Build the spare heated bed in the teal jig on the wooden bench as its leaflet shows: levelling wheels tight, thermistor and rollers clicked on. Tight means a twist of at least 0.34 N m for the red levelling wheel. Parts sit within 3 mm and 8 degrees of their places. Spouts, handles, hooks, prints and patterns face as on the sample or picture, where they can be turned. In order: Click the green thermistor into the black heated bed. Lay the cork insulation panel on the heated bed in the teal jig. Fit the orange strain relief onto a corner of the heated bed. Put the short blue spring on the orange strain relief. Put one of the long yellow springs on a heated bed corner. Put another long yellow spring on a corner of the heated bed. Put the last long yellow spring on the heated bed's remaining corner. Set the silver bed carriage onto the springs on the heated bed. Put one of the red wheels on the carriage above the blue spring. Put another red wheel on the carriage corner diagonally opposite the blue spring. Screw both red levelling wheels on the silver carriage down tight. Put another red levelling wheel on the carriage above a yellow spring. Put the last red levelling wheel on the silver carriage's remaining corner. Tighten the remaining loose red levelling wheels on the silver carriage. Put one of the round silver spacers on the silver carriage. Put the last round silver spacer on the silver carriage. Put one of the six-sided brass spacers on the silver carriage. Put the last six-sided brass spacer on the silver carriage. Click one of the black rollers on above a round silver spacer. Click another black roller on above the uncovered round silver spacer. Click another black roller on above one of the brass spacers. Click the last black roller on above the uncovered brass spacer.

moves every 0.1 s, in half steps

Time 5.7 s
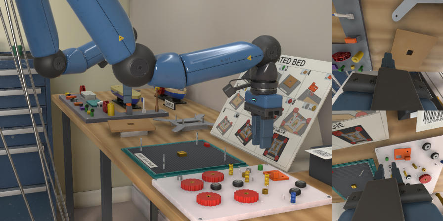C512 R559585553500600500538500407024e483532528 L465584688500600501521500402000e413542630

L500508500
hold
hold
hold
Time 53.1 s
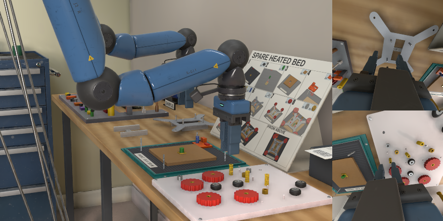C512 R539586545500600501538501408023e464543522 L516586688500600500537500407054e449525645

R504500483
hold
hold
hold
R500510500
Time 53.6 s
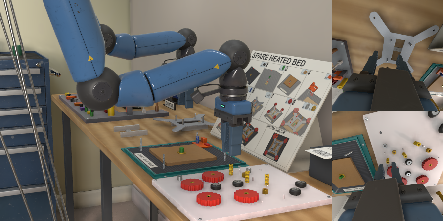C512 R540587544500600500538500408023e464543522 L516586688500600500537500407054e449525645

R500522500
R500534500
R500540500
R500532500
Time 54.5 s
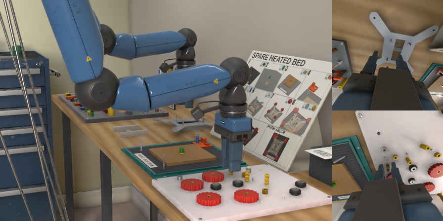C512 R540596544500600500538500408023e463543521 L516586688500600500537500407054e449525645

hold
hold
hold
hold
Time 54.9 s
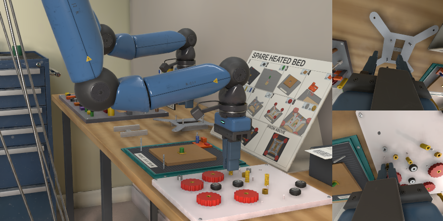C512 R540596544500600500538500408009e463543521 L516586688500600500537500407054e449525645

hold
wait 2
R500490500
R500478500
R501460502
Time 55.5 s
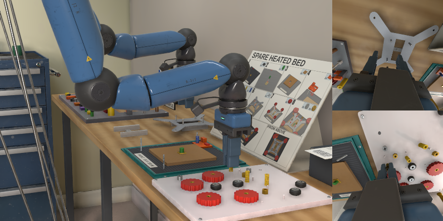C512 R540593544500600500538500408009e463543522 L516586688500600500537500407054e449525645

R501448508
R500454528
R501468549
R501484570
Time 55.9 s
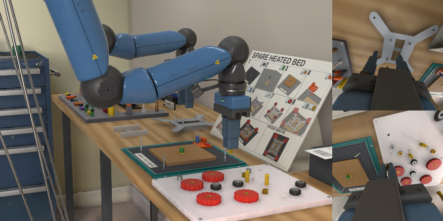C512 R540584552500600500538500408009e466542524 L516586688500600500537500407054e449525645

R502496585
R502500587
R501500578
R500498562
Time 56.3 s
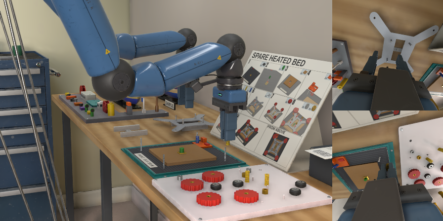C512 R540584570500600500538500408009e471539531 L516586688500600500537500407054e449525645

R500498547
R501500532
R500504517
R500502506499500498500
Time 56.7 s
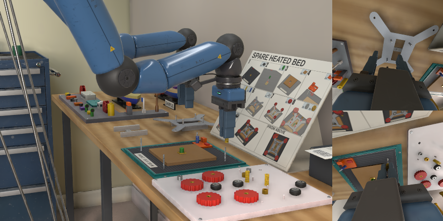C512 R541585576500600500538500407009e473538535 L516586688500600500537500407054e449525645

hold
hold
R496506500
R495514498503500501500
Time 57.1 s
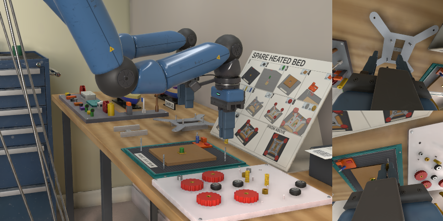C512 R540586576500600500538500408009e473538535 L516586688500600500537500407054e449525645

R495516498
R497514497
R497518499
R500524500
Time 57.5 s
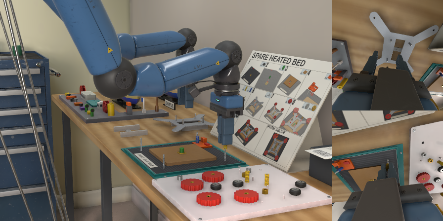C512 R540590576500600501538501408009e472539534 L516586688500600500537500407054e449525645

R500534500
R500538500
R499530498
R500518500
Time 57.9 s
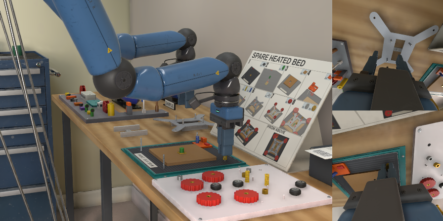C512 R540597576500600501538501408009e472539534 L516586688500600500537500407054e449525645

R500508500
hold
hold
R498500501500500500513
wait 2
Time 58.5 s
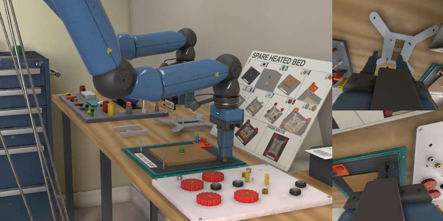C512 R540598576500600501538501408009e471539534 L516586688500600500537500407054e449525645

R499500498
hold
hold
R500494500
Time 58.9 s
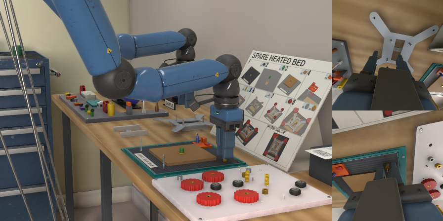C512 R540598576500600501538501408022e471539534 L516586688500600500537500407054e449525645

R500484500
R500468500
R501450497
R503450484
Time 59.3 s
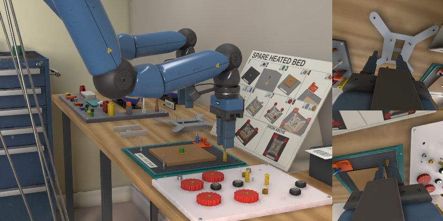C512 R540589575500600501538501408022e471539534 L516586688500600500537500407054e449525645

R507466461
R511484438498500501500
R515494420
R516500406
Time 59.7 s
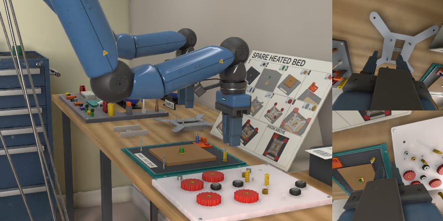C512 R542586560500600500538500408022e471540529 L516586688500600500537500407054e449525646

R515502403
R516500406
R515500413
R513500425
